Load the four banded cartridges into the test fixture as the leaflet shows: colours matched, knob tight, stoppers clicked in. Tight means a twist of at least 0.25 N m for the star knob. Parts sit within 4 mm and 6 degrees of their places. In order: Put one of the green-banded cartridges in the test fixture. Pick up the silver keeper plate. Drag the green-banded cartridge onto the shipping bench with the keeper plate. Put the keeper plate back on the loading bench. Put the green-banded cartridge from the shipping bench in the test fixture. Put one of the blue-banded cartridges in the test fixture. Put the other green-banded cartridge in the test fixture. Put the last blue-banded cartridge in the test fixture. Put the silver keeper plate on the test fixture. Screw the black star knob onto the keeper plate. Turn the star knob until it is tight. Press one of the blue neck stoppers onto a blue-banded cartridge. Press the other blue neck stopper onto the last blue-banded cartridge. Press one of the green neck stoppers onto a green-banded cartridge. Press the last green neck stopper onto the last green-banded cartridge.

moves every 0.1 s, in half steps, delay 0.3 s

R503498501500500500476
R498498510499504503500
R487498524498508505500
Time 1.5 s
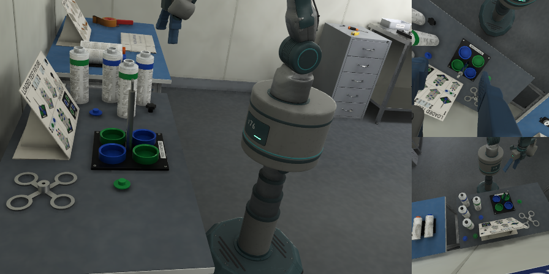C529 R485590575499600500548500412090e572498602

R476506545497514508500
R461520566498520510500
R453530581497526513500
R449534587496528515500
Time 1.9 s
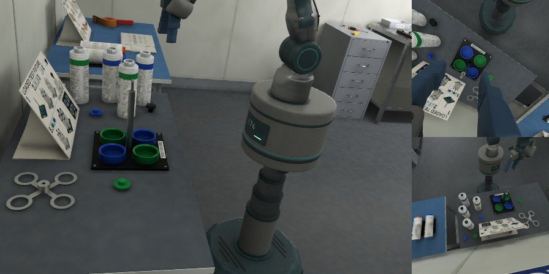C529 R482591580496600499543501410066e572498604

R450534589497528517500
R450536589500526518500
R448538590500526518500
R447538588500526518500
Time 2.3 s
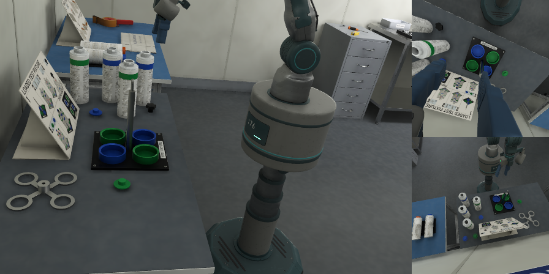C529 R471598598486599498524501403066e568500609

R447540588500524518500
R449540587502522517500
R449540587502522517500
R448542585502522517500
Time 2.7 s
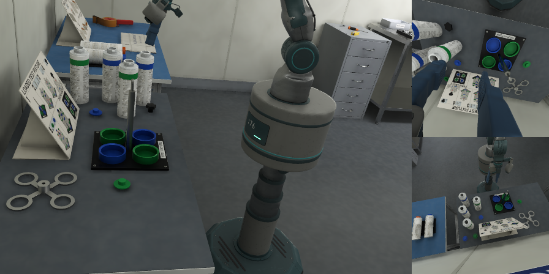C529 R459607618475597500506502400066e561503614

R448546585501522520500
R449548583501520520500
R452550575502518517500
R455552567503516516500
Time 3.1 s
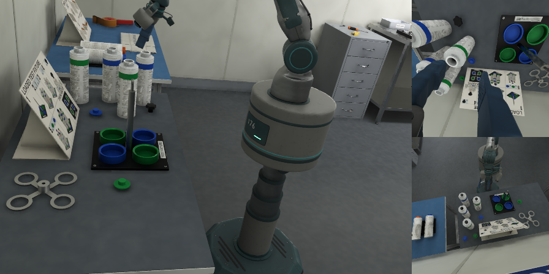C529 R448617636464593505489501401066e552508621

R462548550503512514500
R477538529501508511500
R487522511501504506500
R496508502
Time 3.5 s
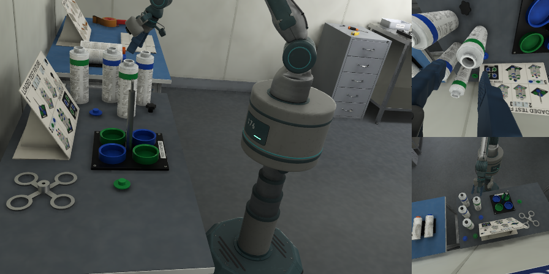C529 R438628651455589510478500402066e542515627

hold
R502498499501500502500
hold
hold
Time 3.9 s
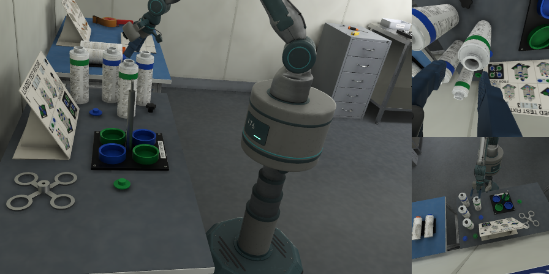C529 R436632653453588511476500403066e540517628

hold
hold
R504496498
R506494499
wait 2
R504496498
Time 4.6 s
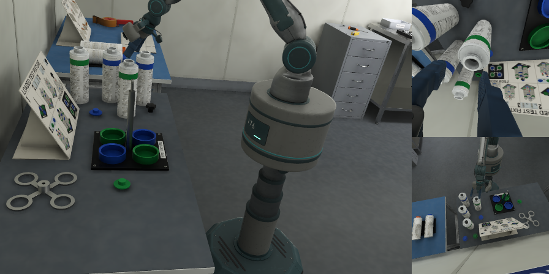C529 R436632652453587511476500403066e540517628

hold
R504498498
R499508498
R495520498
R491526500
R490528503
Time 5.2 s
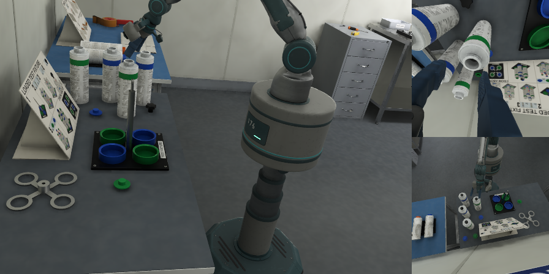C529 R436632652453587511476500403066e540518628

R494526505
R494522505
R495514504
R497506504
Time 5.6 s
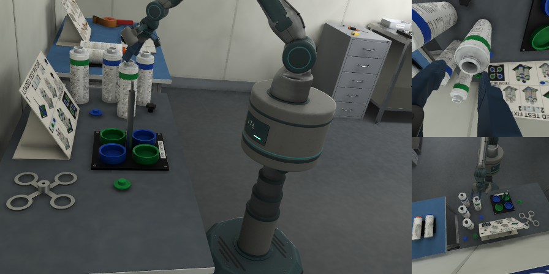C529 R434638653453588511476500403066e535522629

hold
hold
R504496498500500500460
R504496498500500500460
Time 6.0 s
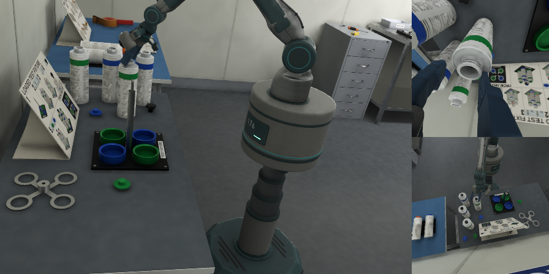C529 R432641654453588511476500403066e534524629

R502496499500500500460
R502498499500500500460
R502498499500500500490
R504498500500500500490
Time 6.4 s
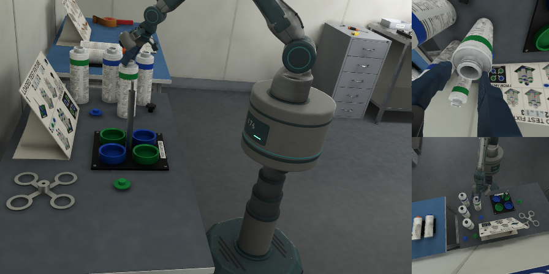C529 R432641654453588511476500403045e534524629

R504498500500500500490
hold
hold
hold
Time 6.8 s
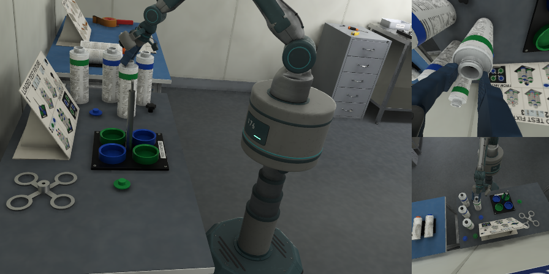C529 R432641654453588511476499403044e534524630

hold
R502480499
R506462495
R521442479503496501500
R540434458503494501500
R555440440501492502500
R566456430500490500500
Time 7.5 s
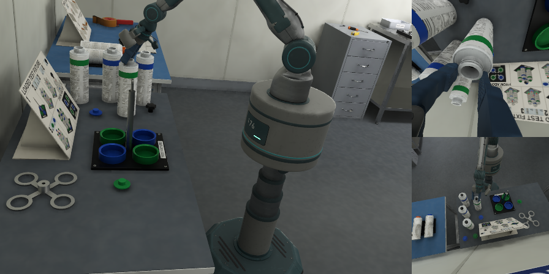C529 R433637653454588511476500403044e537520628

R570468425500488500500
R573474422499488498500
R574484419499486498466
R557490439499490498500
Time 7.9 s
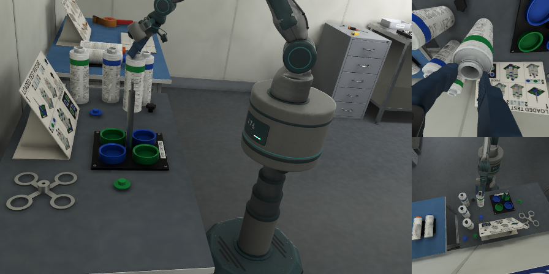C529 R445627640452587509483500401042e550509621

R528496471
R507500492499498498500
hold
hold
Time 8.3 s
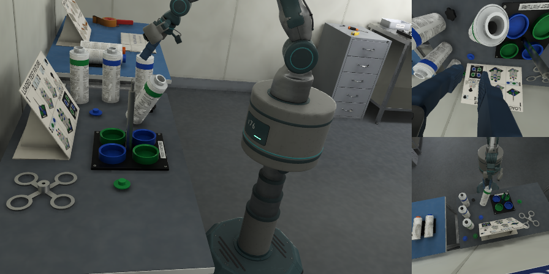C529 R457623626451587505491501400023e559504616

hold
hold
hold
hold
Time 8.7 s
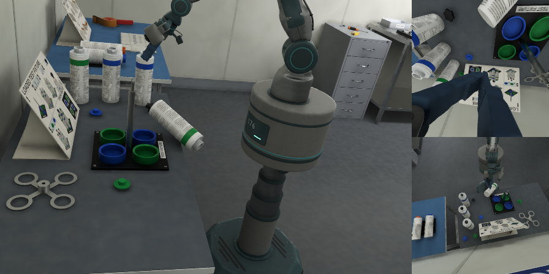C529 R457624625452587505491500400000e559504616

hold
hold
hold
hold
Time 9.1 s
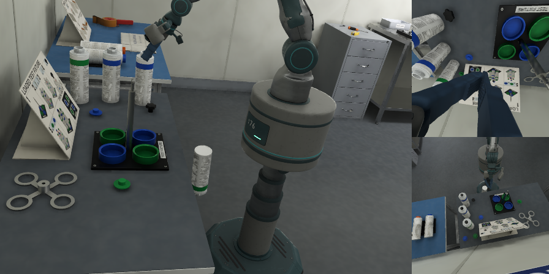C529 R457624625452587505491500400000e559504616

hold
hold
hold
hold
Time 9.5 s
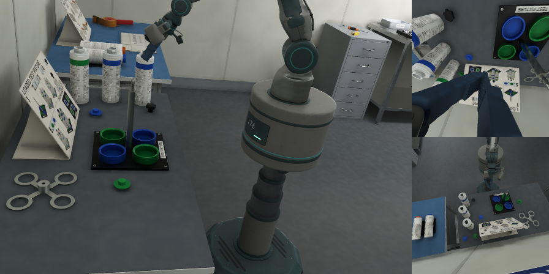C529 R457624625452587505491500400000e559504616

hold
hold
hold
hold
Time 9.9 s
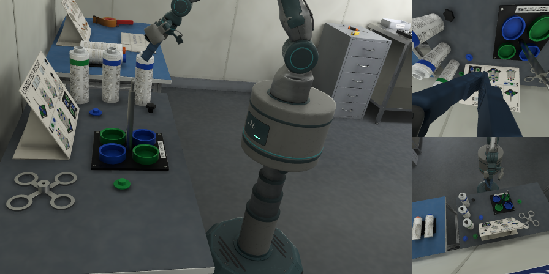C529 R457624625452587505491500400000e559504616

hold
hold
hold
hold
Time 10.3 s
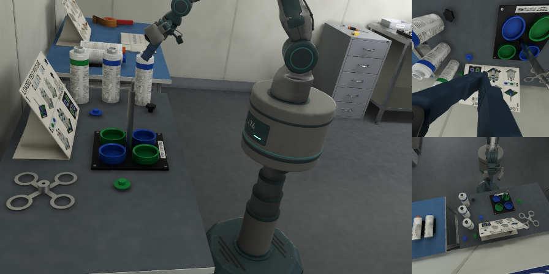C529 R457624625452587505491500400000e559504616

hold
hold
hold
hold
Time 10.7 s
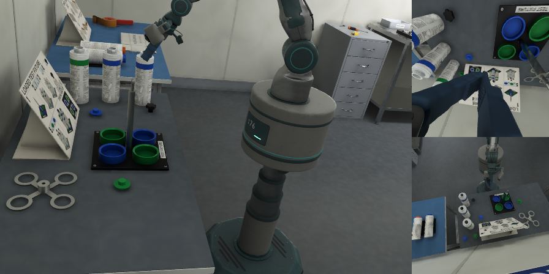C529 R457624625452587505491500400000e559504616

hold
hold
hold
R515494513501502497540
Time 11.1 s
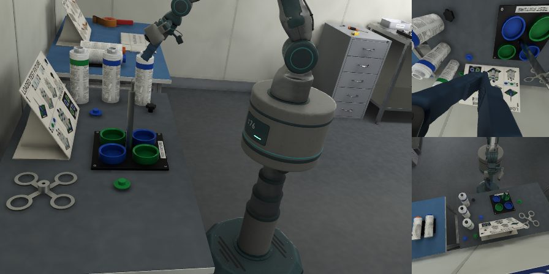C529 R457624625452587505491500400000e559504616

R533494531500506491540
R555500553497512486540
R569510569497516481540
R579514579497520479540
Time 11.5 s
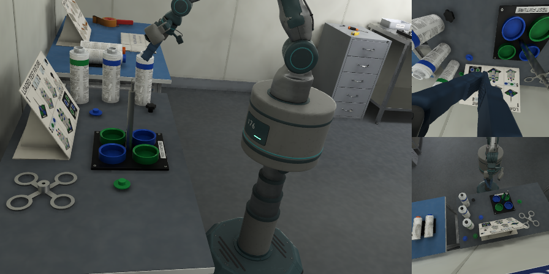C529 R459624627453588505490501400004e560503617

R583518582496522478536
R583522584495522476500
R583524582495522476500
R583524582493524477500
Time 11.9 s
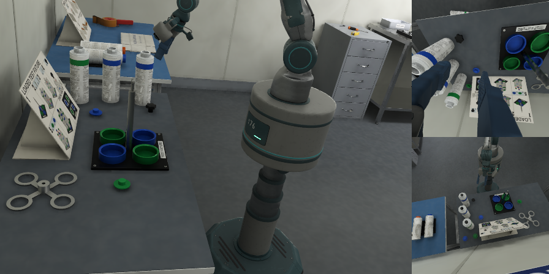C529 R474626642466594508478500403081e564502623

R583526582493524477500
R582530580490524476500
R580536577490526476500
R573544571491524478500
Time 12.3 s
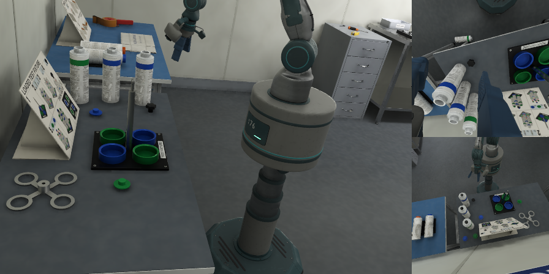C529 R491632660483598506462499408090e564503631

R566550561491520482500
R544548541493514486500
R526538521495508489500
R510522506
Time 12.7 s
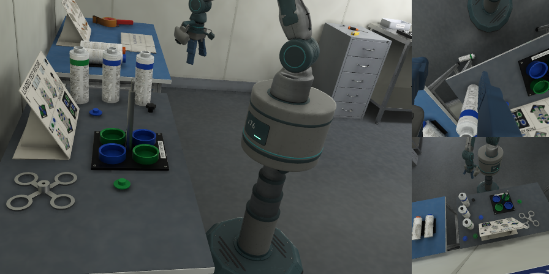C529 R507641676500600499446499416090e561508643

hold
hold
R504498498
hold
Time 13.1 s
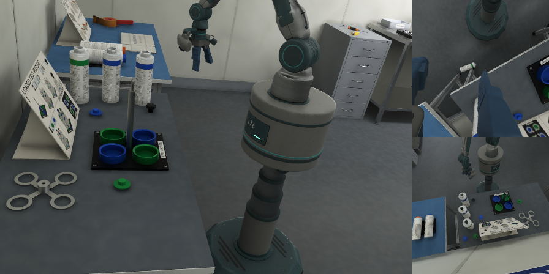C529 R511648680506600495442500419090e557511647

hold
hold
B499497500
B497491500
B494485500
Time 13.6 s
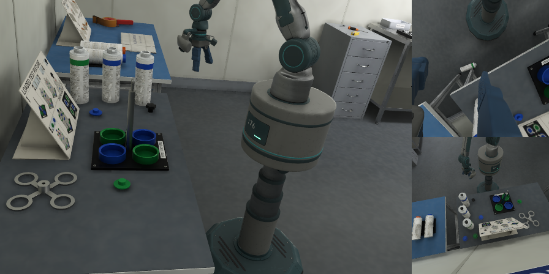C529 R511648680506600496442500419090e557511647

B492479500
B490473500
B488467500
B486462500
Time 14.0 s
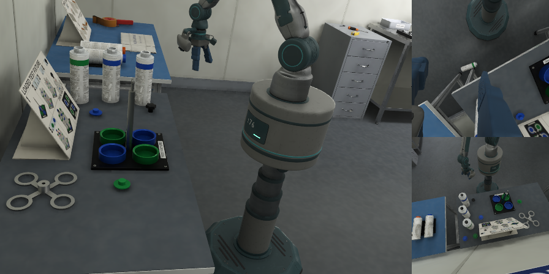C529 R510648685506600496442500419090e556511653

B484456500
B482451500
B480447500
B479444500
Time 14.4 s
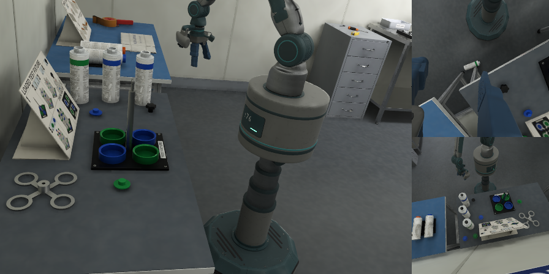C529 R508648700506600496442500419090e554511670

B477440500
B476437500
B476434500
B475433500
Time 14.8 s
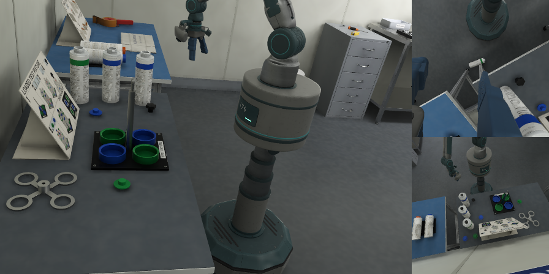C529 R505648725506600496442500419090e550511695

B474431500
B474431500
B474430499
B474431499
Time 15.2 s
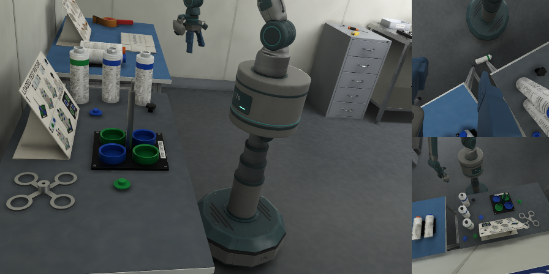C529 R500648755506600496442500419090e546511726

B475432500
B475433500
B476435500
B477438500
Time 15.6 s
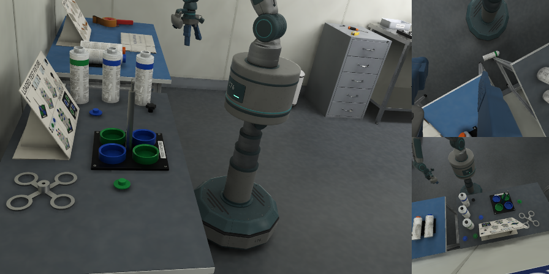C529 R496648786506600496442500419090e541511757

B478442500
B479445500
B481449500
B483454500
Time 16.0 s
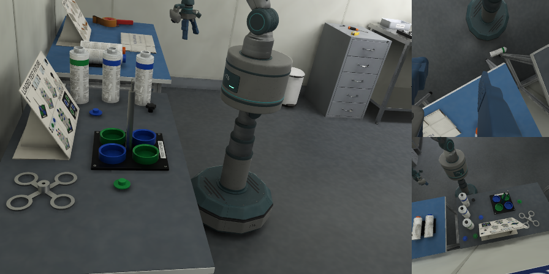C529 R491648815506600496442500419090e537511785

B485459500
B487464500
B489470500
B491476500
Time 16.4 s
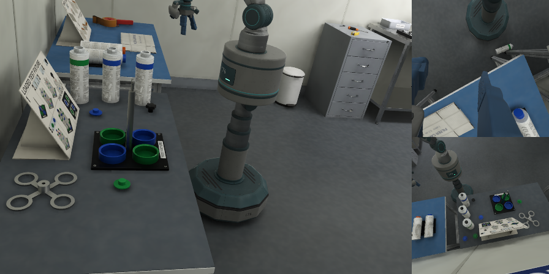C529 R488648838506600496442500419090e534511806

B493481500
B495487500
hold
hold
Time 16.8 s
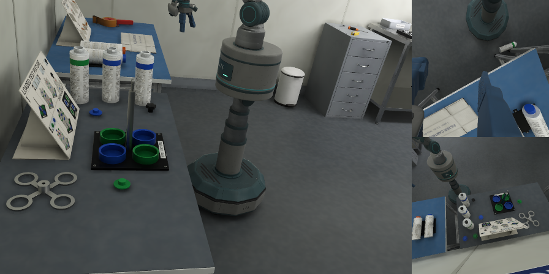C529 R486648850506600496442500419090e532511818

hold
hold
hold
R497504475500494500480
